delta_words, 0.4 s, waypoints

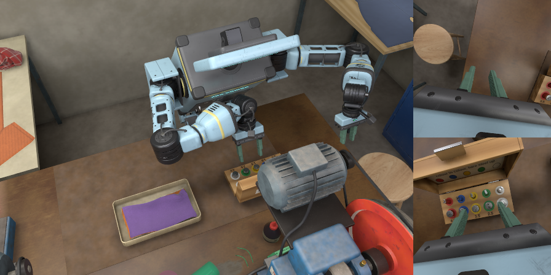R 153 1117 801, 15 90 -40, -93 0 -36, 68. L 541 1126 884, 10 96 -25, -93 0 -37, 32. Base. Camera 1239, -1 78 62, 100 1 0

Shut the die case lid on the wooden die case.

R right 52 up 60 near 54 tipaway 8 tipleft 3 open 2 L right 0 B500500500
